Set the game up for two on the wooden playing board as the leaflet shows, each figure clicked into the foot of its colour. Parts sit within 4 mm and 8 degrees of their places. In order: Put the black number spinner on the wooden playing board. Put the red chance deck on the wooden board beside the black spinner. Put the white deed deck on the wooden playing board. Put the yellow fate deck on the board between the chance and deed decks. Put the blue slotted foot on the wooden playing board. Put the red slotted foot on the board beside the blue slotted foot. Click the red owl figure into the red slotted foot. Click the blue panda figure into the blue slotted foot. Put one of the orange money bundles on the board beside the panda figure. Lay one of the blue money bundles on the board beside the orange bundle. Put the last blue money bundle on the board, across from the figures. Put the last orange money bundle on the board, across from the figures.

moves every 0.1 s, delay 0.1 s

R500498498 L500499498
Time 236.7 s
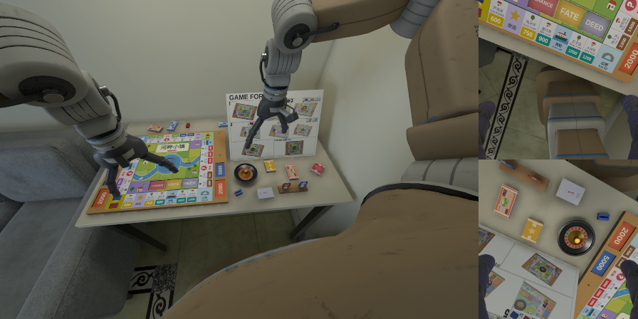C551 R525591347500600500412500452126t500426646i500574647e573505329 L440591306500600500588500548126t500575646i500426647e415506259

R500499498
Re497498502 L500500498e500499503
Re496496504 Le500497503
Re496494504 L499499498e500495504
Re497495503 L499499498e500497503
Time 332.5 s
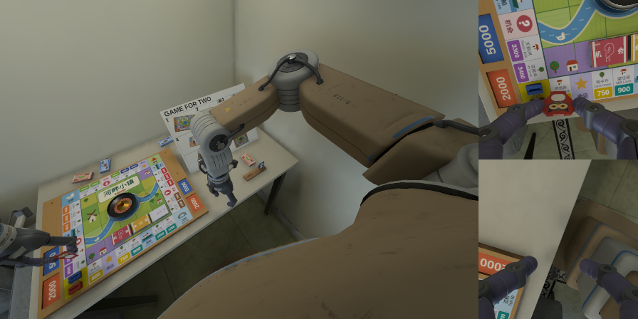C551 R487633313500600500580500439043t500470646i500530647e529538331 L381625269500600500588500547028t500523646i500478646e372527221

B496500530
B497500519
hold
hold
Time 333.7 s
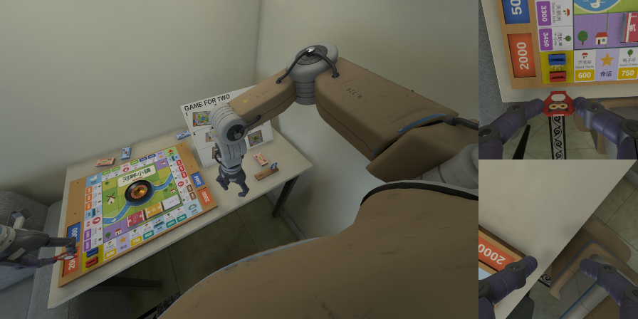C551 R501633325500600500594500465043t500470646i500530647e547535337 L381625268500600500588500548028t500523646i500478646e371527223

R543499537500473500500 L500499498
R545499538500473500500
R544498538500473500500e535490500
R544499538500473500500e535495499
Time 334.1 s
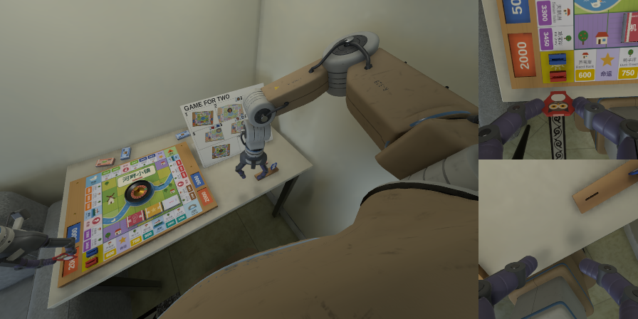C551 R518633340500600499600500502043t500470646i500530647e565532338 L380625268500600500588500548028t500523646i500478646e371527222

R544499538501472500500e532502497
R544499537501473500500e529505496
R542499535501475500500e524504496
R529502524500484500500e512505498
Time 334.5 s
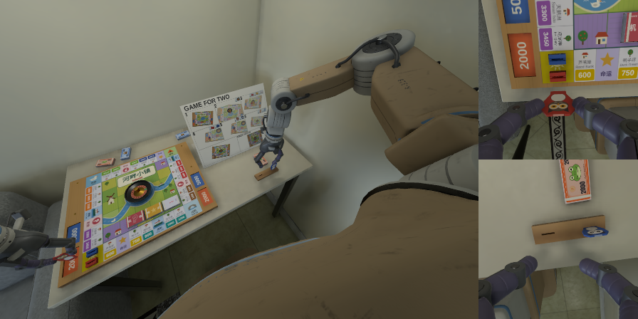C551 R536633356500600499592500539043t500470646i500530647e578533336 L380625268500600500588500548028t500523646i500478646e371527222

R516506513e502507500
R506505504501498499500
hold
R500499499
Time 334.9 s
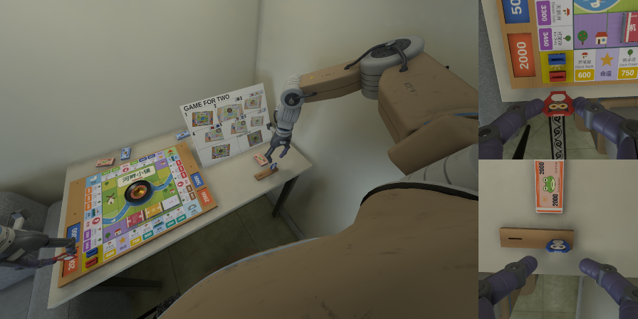C551 R543636361500600499587500549043t500470646i500530647e579535336 L380626268500600500588500548028t500523646i500478646e371527222

hold
hold
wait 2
R499498498
L500499498
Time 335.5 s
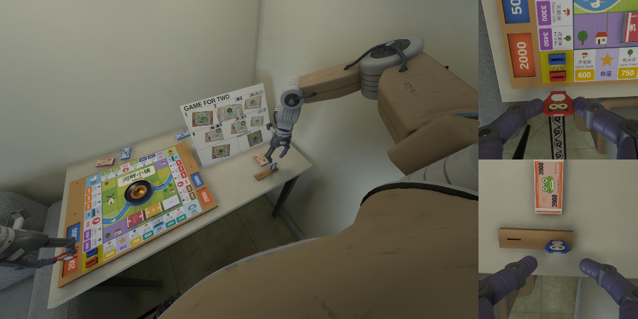C551 R543636361500600500587500549043t500470646i500530647e579535336 L380625268500600500588500548028t500523646i500478646e371527222

hold
hold
hold
R500512499
R500525498
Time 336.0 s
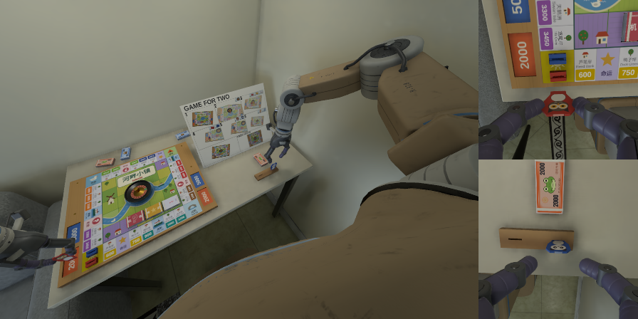C551 R542636361500600500587500549043t500470646i500530647e579536336 L380626268500600500588500548028t500523646i500478646e371528222

R501529498
R501524499
R501513499
hold
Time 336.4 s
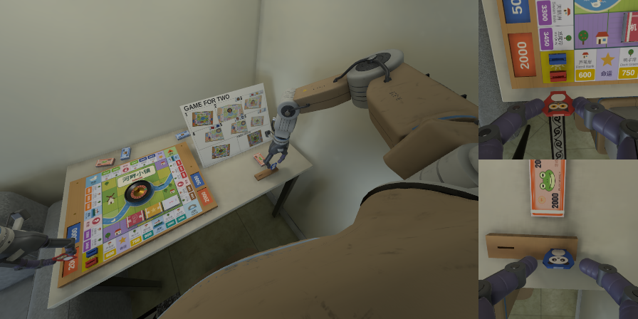C551 R543647361501600499587500548043t500470646i500530647e576542336 L380626268500600500588500548028t500523646i500478646e371528222

hold
Rt500505500i500495500 L500499499
hold
R500499499t500505500i500495500
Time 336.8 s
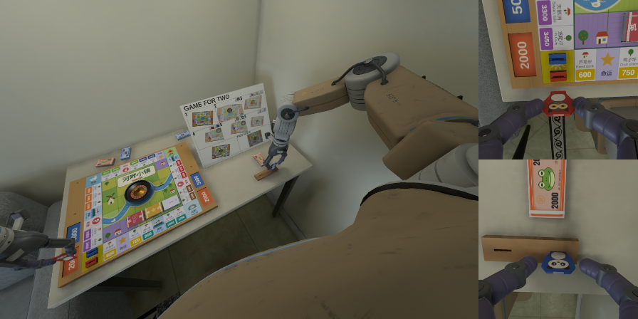C551 R542648361500600500587500549038t500473646i500528647e576542336 L380626268500600500588500548028t500523646i500478646e371528222

Rt500505500i500495500
Rt500505500i500495500
Rt500501500i500498500
Rt500504499i500493498
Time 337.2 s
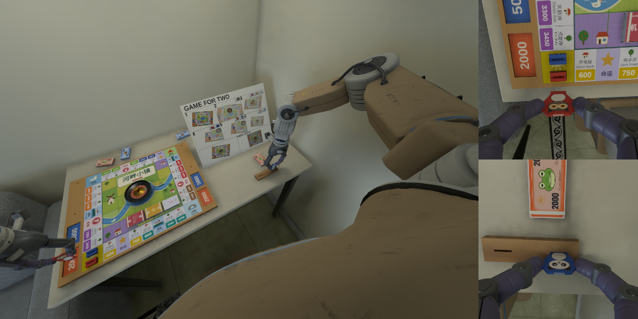C551 R542648361500600500587500549031t500477647i500524647e576542336 L380626268500600500588500548028t500523646i500478646e371528222

Rt500506497i500489496
hold
Rt500508498i500489497
hold
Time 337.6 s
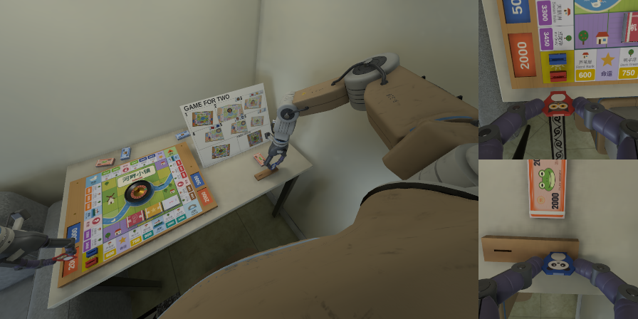C551 R542648361500600500587500549029t500477646i500523646e576542336 L380626268500600500588500548028t500523646i500478646e371528222

hold
hold
R500490499t500509497i500487496 L501520499
R500479499t500514495i500480493 L501539499
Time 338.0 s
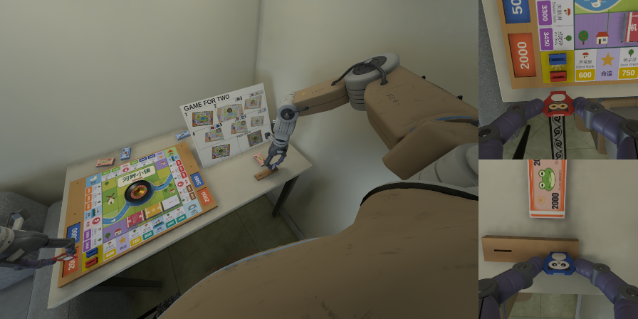C551 R542647361500600500587500549028t500478646i500523646e576541336 L380628268500600500588500548028t500523646i500478646e371529223

R499463498t500516494i500477491 L500540498
R497453494500503500500 L500526498
R489454483500516500500i500477491 L500513498
R480465471499529500500
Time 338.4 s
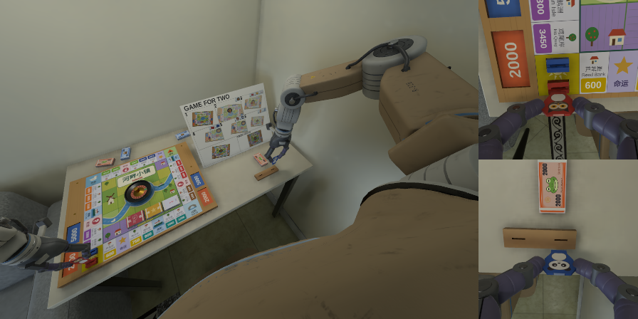C551 R540630358500600501591500541027t500479646i500523646e581532335 L380641267500600499588500548028t500523646i500478646e372537226

R473480463499536500500 L500499499
R469491457499538499500e481498505
R467498455499538499500e473502506
R467499455499539500500e469503505
